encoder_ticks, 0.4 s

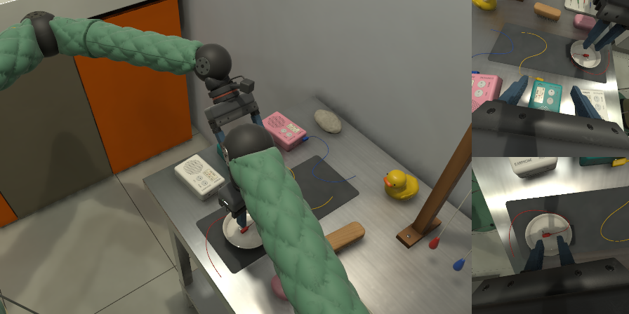R joints 87 45 -84 121 88 -93 -21, 652 -123 58, 3 1 -100, 99 12 3, 27. L joints 80 44 -79 107 107 -58 145, 753 23 74, -1 -69 -72, -100 2 0, 85. Torso joints 449. Camera 356 -506 773, 38 55 -74, 82 -57 0
3039,2560,1095,3425,3051,986,1809,27,2956,2544,1153,3263,3263,1387,3702,85,449

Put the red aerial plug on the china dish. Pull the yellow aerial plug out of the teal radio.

3046,2492,1093,3367,2945,1063,1867,27,2960,2544,1148,3262,3266,1390,3701,85,449
